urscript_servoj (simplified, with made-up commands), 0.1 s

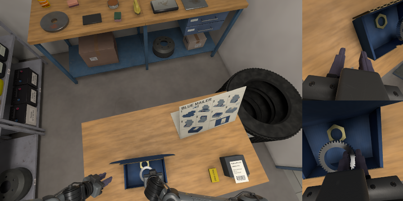R joints 7 26 -96 105 25 -77 57, 120 -15 114, 17 3 -98, 24 -97 1, 15. L joints -18 69 -77 118 20 -23 56, 75 232 139, 26 -37 -89, -32 -91 28, 34. Torso joints 750. Base. Camera 216 6 997, 36 4 -93, 11 -99 0
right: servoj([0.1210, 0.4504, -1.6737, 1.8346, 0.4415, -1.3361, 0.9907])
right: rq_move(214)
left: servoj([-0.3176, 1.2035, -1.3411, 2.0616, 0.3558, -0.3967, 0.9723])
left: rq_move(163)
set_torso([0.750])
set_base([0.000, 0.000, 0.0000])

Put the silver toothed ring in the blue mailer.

right: servoj([0.1167, 0.2862, -1.7299, 1.6825, 0.4745, -1.3447, 1.0175])
right: rq_move(254)
left: servoj([-0.3169, 1.2027, -1.3411, 2.0615, 0.3547, -0.3965, 0.9728])
